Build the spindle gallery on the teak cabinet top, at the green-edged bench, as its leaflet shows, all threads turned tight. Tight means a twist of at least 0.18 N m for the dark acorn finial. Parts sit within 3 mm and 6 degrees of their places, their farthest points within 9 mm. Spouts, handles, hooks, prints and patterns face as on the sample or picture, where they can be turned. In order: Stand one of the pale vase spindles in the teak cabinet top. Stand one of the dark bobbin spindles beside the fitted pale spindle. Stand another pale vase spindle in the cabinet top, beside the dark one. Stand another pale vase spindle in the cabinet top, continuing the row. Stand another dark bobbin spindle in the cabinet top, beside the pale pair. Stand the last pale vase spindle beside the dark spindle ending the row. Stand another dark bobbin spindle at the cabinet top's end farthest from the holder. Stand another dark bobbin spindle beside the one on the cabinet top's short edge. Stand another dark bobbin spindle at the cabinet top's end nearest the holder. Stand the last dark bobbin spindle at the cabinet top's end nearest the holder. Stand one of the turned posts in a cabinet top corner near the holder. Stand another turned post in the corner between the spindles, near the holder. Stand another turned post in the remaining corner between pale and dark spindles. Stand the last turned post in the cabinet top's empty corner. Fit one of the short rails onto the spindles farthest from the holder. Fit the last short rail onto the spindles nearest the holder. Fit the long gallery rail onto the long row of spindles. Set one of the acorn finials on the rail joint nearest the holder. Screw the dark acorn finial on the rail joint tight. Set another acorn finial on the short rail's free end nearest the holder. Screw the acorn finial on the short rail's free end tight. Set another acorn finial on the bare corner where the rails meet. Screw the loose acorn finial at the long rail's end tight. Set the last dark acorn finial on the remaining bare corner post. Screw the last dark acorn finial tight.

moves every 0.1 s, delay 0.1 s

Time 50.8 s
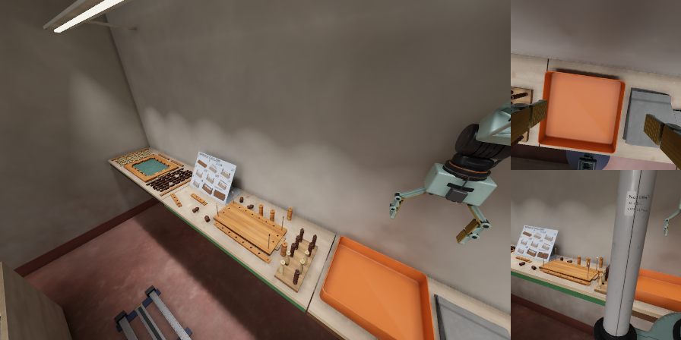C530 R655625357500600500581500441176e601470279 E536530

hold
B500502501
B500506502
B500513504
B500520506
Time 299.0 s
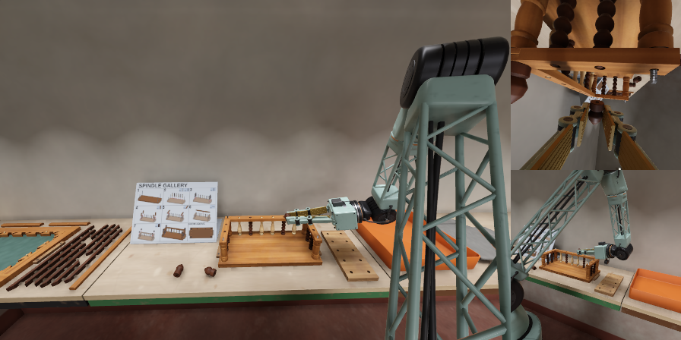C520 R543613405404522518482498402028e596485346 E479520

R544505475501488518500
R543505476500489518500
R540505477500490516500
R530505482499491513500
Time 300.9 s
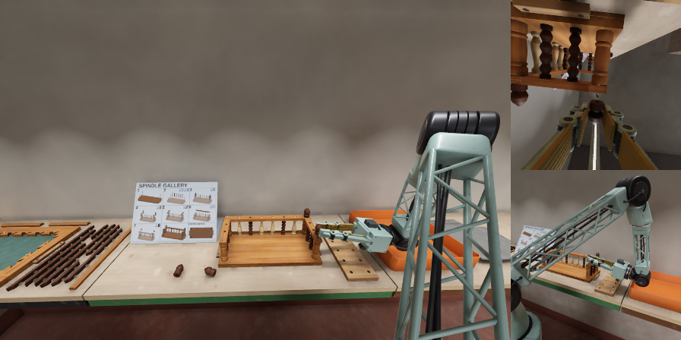C520 R569617390401488498503497400028e627516360 E479520

R500509500
hold
hold
hold
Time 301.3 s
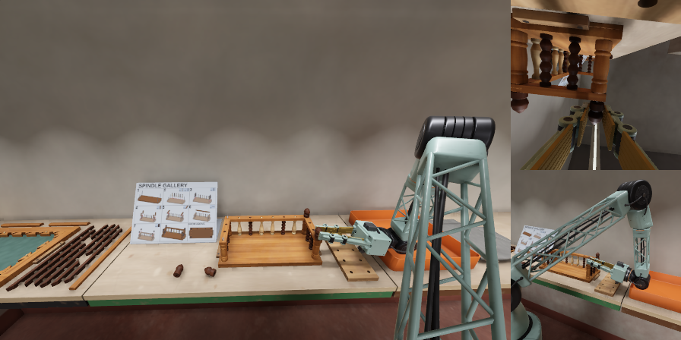C520 R569620390401487498503497400028e629519361 E479520

hold
R500502500
R500504500
hold
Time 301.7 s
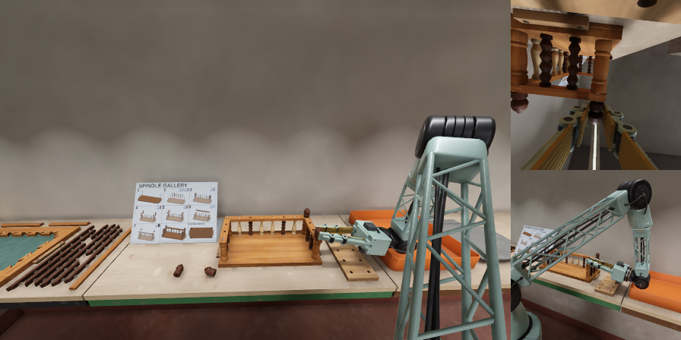C520 R569620390401488498503497400028e629519361 E479520

R500500500500500500517
hold
hold
hold
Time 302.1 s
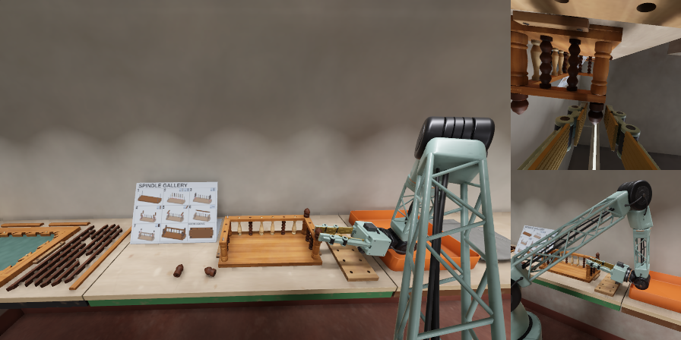C520 R569620390401487498503497400043e629520362 E479520

R500500500500499500500
R500500500500498498500
R499499500501496495500
R499498499501492492500
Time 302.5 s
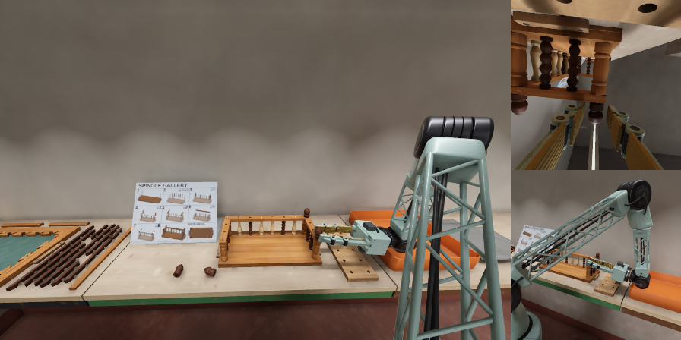C520 R569620390401489496505497400046e628519362 E479520

R499499500501489489500
R498499500502488487500
R497498499503488486500
R498498499504487486500
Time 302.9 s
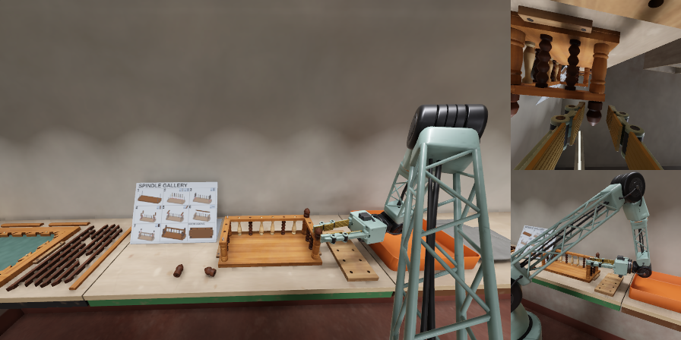C520 R569620390402503482518498402046e621512361 E479520

R499499500504487487500
R498499500505487487500
R498499499505487487500
R498498499506487487500
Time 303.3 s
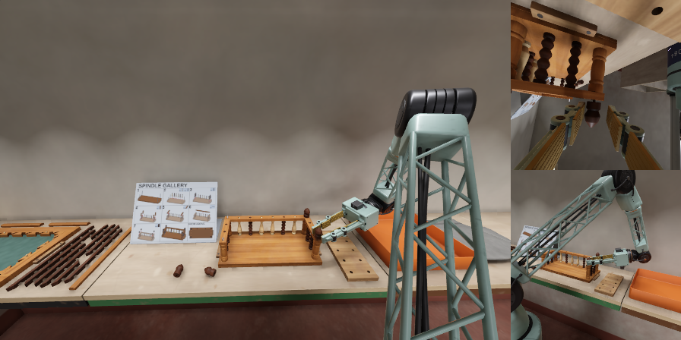C520 R568619390409523465535498406046e609504361 E479520

R499498500507487487500
R499498500507487488500
R498498500508487488500
R499498500508487489500
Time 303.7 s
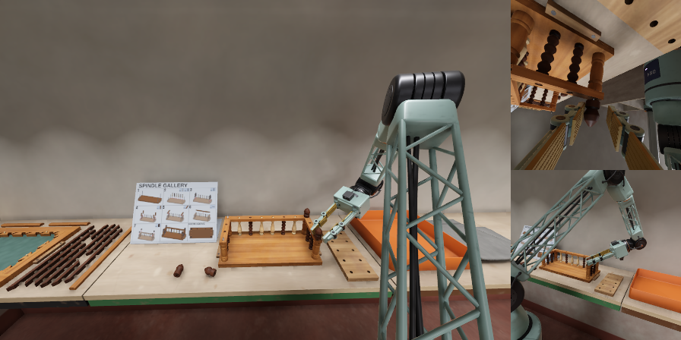C520 R568619390425545451554499416046e597495359 E479520

R498498499509486489500
R499499500509486489500
R498499500510487489500
R499499500511487490500
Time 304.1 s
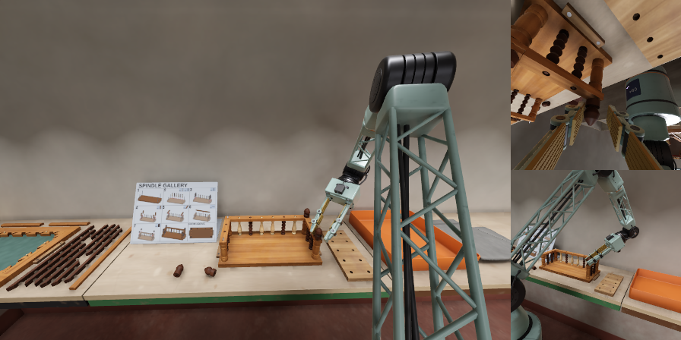C520 R567618390444562445569499428046e585487355 E479520

R499500500511487490500
R499500500511487491500
R499500500512487491500
R499500500512487492500
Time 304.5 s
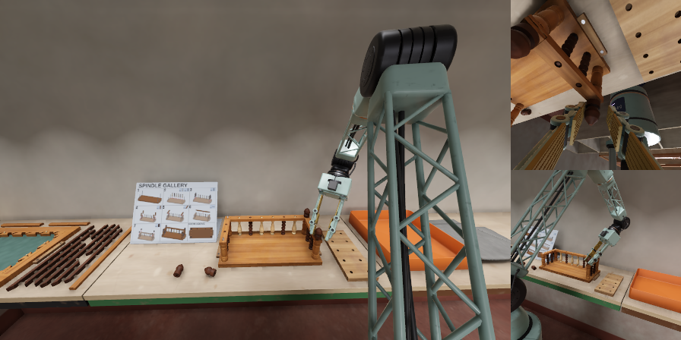C520 R567618390463576447582500442046e574479348 E479520

R498500500513487492500
R499501501513487493500
R499500500513487494500
R499501501514487494500
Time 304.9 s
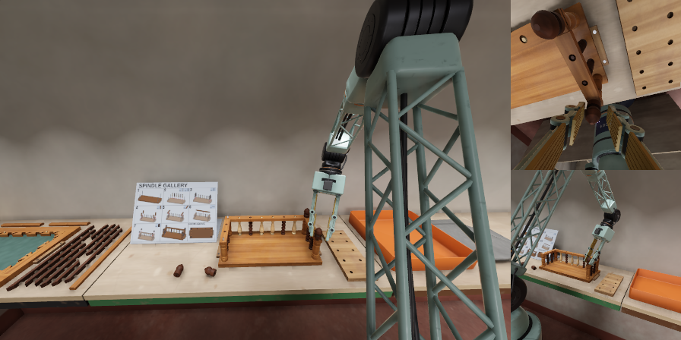C520 R566618390478587455590500457046e564471338 E479520

R499500500514487495500
R499499500514487496500
R499500501514487496500
R498500500515488497500
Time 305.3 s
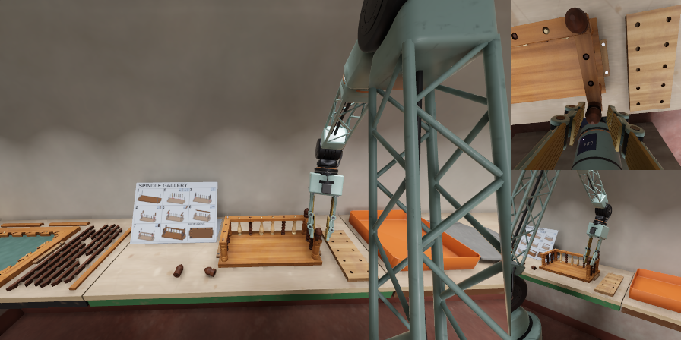C520 R566619390493596472597501478046e557463325 E479520

R498500501515488498500
R499499501514488499500
R498499501513488499500
R499500500510491499500
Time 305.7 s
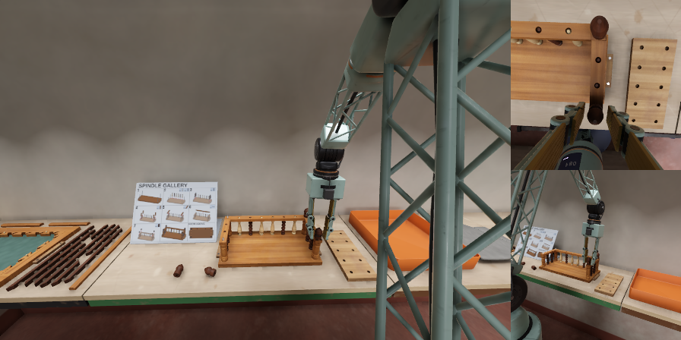C520 R565619390499599489600501493046e553457311 E479520

R500500500507495500460
R500501500503498500460
R500500500501499500460
R500501500500500500460
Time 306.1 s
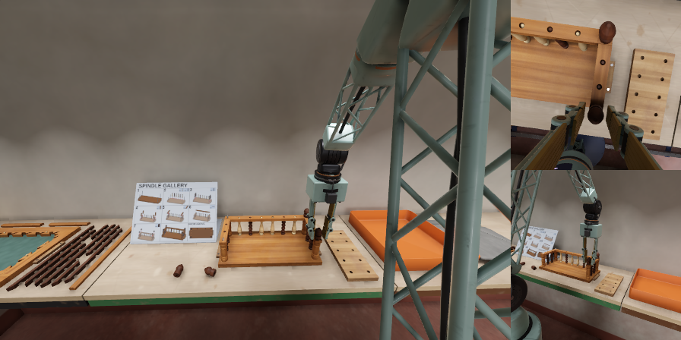C520 R565619390500600500600500503038e552455304 E479520

R500500499500500500469
hold
hold
hold
hold
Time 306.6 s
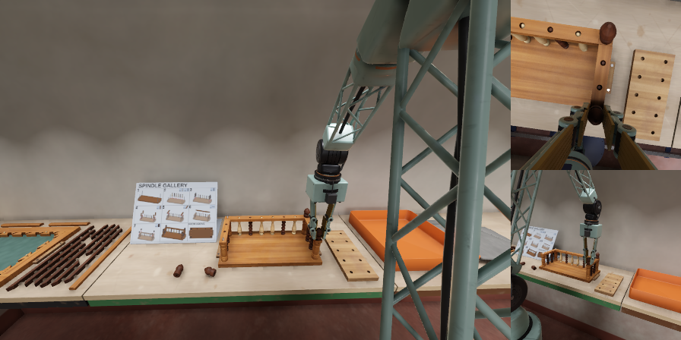C520 R565619390500600500600500503027e552455304 E479520

R500500499500517500500
R500500499500534500500
R500500499500542500500
R500500499499542500500
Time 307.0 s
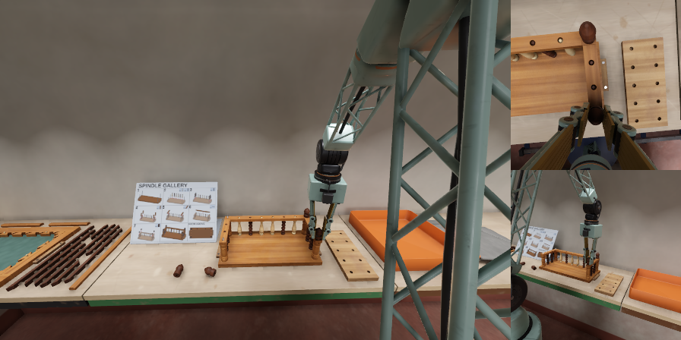C520 R565619390500600500596500472027e552455304 E479520

R500500499499542500500
R499500499500542500500
R499500500500542500500
R499500500500542500500
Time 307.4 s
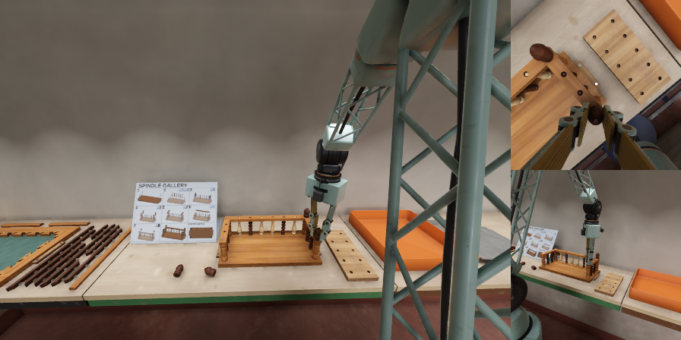C520 R565619390500600500562500422027e552455304 E479520

R499500500500542501500
R499500500500542500500
R499500500500542500500
R499500500500542500500
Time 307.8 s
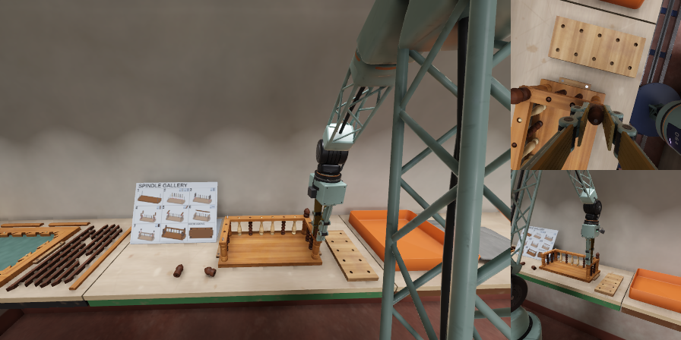C520 R565619390500600500506500400027e552455304 E479520

R499500500500542501500
R499500501500542500500
R499500501500542500500
R499500501500542500500
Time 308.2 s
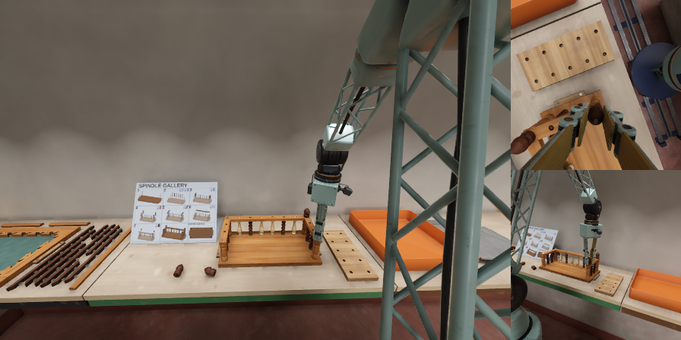C520 R565619390500600500447500415027e552455304 E479520

R499500501500542501500
R499500501500542500500
R499500501500542500500
R499500501500539500513
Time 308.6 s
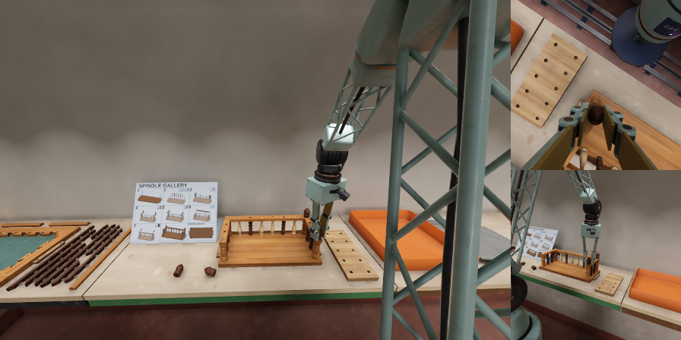C520 R565619390500600500408500462027e552455304 E479520

R499500501500526500500
R499500502500513500500
hold
R500500500
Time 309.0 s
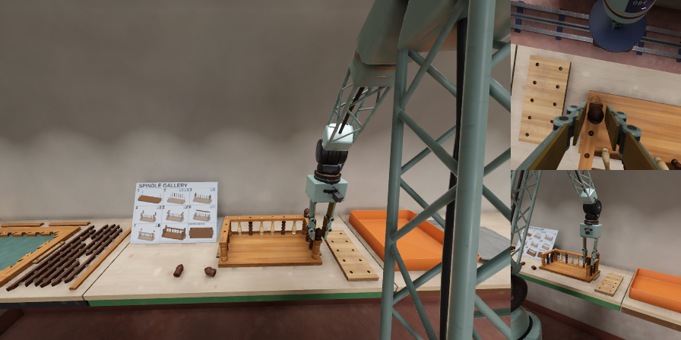C520 R565619390500600500400500494040e552455304 E479520

hold
hold
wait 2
R500500500500483500500
R500500500500466500500
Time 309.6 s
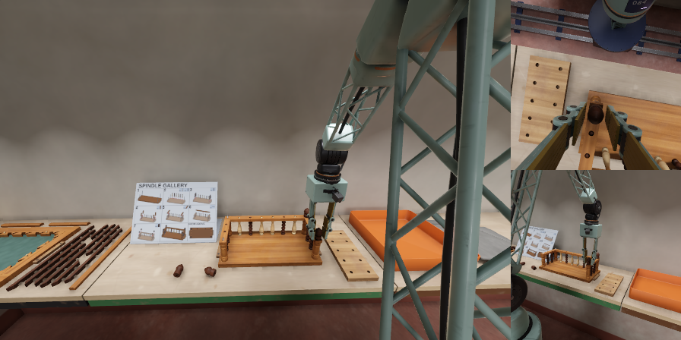C520 R565619390500600500400500494040e552455304 E479520

R500500500500459500500
R500500500500459500500
R500500500500459501500
R500500500500458501500
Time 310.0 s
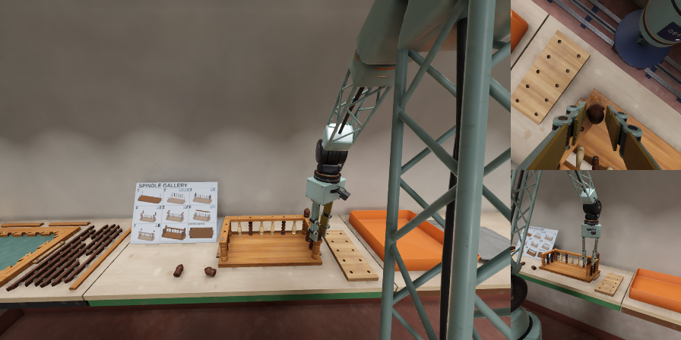C520 R565619390500600500418500443040e552455304 E479520

R500500500500458500500
R500500500500459500500
R500500500500459500500
R500500500500459500500
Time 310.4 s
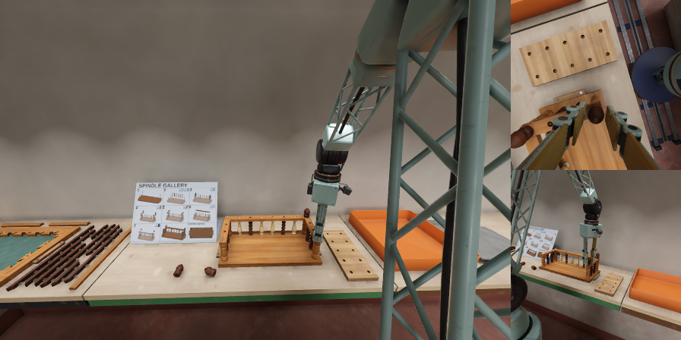C520 R565619390500600500467500406040e552455304 E479520

R500500500500459500500
R500500500500459500500
R500500500500459500500
R500500500500459500500
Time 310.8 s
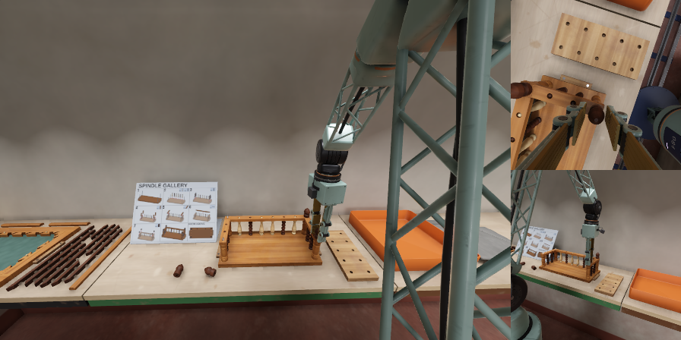C520 R565619390500600500527500404040e552455304 E479520

R500500500500459500500
R500500500500459500500
R500500500500459500500
R500500500500458500500
